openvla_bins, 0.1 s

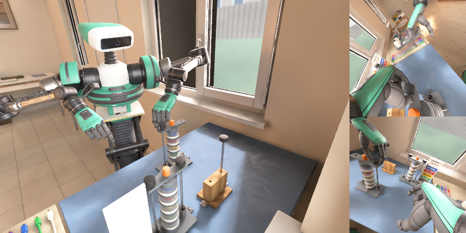R -272 79 710, 29 76 58, 67 26 -69, 49, tips 15 3 124, 15 90 125, 6 44 75, -10 40 66, -22 39 59. L -54 37 743, 4 91 41, 60 -35 72, 13, tips 16 -27 124, 16 -68 125, 6 -44 65, -10 -41 58, -21 -41 52. Base. Camera 583, -5 -91 -41

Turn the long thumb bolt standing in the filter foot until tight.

128 128 128 128 128 128 129 128 128 128 128 128 128 128 128 128 128 128 128 128 128 128 129 129 128 130 162 141 0 128 128 128 128 128 128 128 128 128 128 128 128 128 128 128 128 128 128
